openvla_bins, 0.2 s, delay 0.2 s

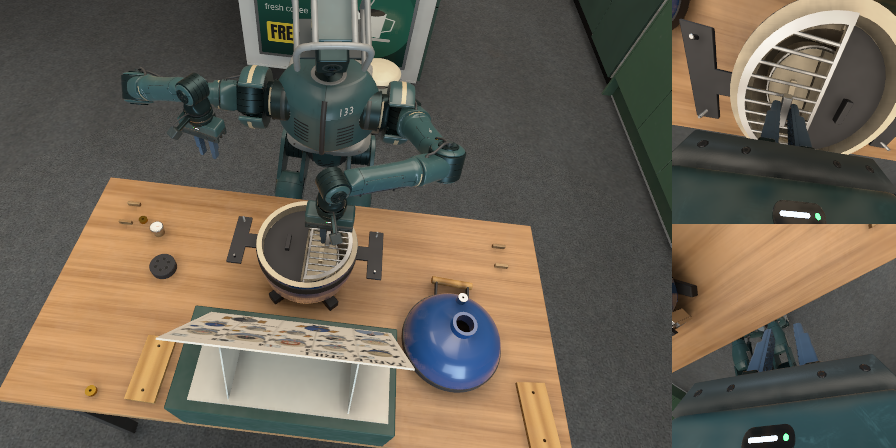R -352 -201 1171, -6 56 82, -93 -33 16, 28. L -20 36 1051, -7 56 83, -99 -12 0, 12. Base. Camera 1879, 5 -55 -83

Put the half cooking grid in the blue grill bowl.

128 128 128 128 128 128 64 128 130 131 128 128 128 1 128 128 128
